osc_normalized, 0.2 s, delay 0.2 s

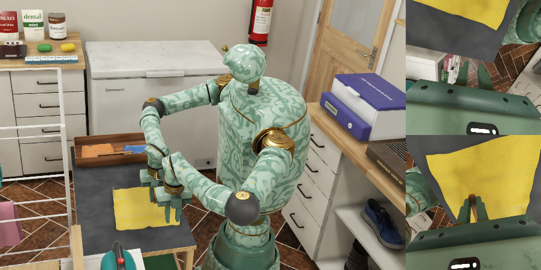R 413 26 53, 0 -3 -100, 100 -2 0, 14. L 394 216 113, -1 0 -100, -100 0 1, 22. Base. Camera 712 1372 1132, -28 -82 -50, -96 28 8

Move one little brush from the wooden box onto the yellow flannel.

[0.000, 0.015, -0.047, 0.000, 0.000, 0.000, 1.00, 0.000, 0.000, 0.000, 0.000, 0.000, 0.000, 0.60, 0.000, 0.000, 0.000]
